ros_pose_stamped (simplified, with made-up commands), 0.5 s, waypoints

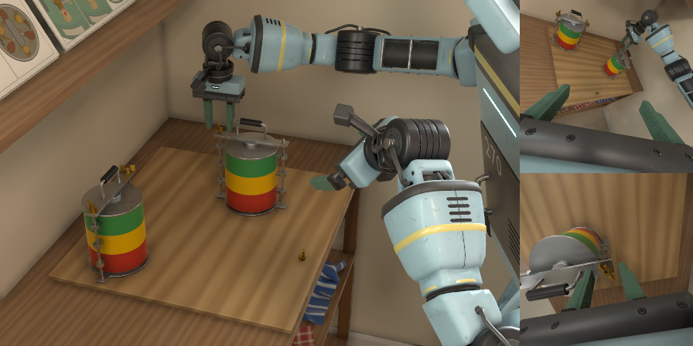R 588 -477 213, 1 -1 -100, 95 -32 1, 39. L 390 71 438, 33 -77 -55, -71 -59 38, 110. Base. Camera 579 1136 1074, -4 -85 -53, -100 5 0
right_pose: {position: {x: 0.5881, y: -0.4766, z: 0.2132}, orientation: {x: 0.813, y: 0.582, z: 0.000, w: 0.005}}
right_gripper: {position: 0.0390}
left_pose: {position: {x: 0.3904, y: 0.0709, z: 0.4383}, orientation: {x: 0.830, y: -0.295, z: 0.324, w: 0.346}}
left_gripper: {position: 0.1100}
base: {forward: 0.0000, left: 0.0000, turn_left: 0.000}

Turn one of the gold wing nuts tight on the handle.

right_pose: {position: {x: 0.5880, y: -0.4766, z: 0.2134}, orientation: {x: 0.461, y: 0.887, z: 0.000, w: 0.004}}
left_pose: {position: {x: 0.3904, y: 0.0710, z: 0.4382}, orientation: {x: 0.830, y: -0.295, z: 0.324, w: 0.346}}
base: {forward: 0.0000, left: -0.0002, turn_left: 0.000}
